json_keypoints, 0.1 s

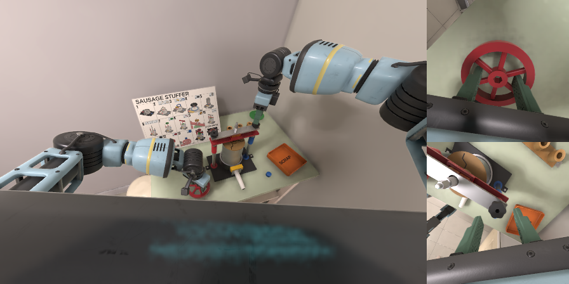R 545 -158 305, 0 0 -100, 91 -41 -1, 50. L 346 87 53, 0 0 -100, 52 86 0, 50. Base. Camera 85 4 688, 64 3 -77, 5 -100 0
{"right": {"points": [545.9, -157.9, 424.6, 513.3, -143.1, 304.8, 577.4, -171.9, 304.4]}, "left": {"points": [346.1, 87.7, 172.6, 363.6, 117.2, 52.5, 327.7, 57.7, 52.8]}, "base": [0.0, 0.0, 0.000]}

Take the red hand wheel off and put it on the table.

{"right": {"points": [545.5, -158.0, 424.7, 512.9, -143.4, 304.9, 577.1, -171.9, 304.5]}, "left": {"points": [345.8, 88.0, 142.6, 362.7, 115.8, 22.5, 328.6, 59.1, 22.8]}, "base": [0.1, -0.2, 0.000]}
